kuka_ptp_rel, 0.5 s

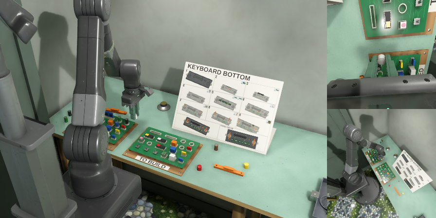R joints -21 41 103 0 36 111, 471 87 91, 0 0 -100, -100 1 0, 18. Torso joints 496. Base. Camera -631 -663 1039, 72 40 -57, 47 -88 -2

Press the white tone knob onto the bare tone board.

PTP_REL {A1 5.00, A2 -2.95, A3 16.14, A4 -0.10, A5 -13.19, A6 -4.89}
GRIP(0.0)
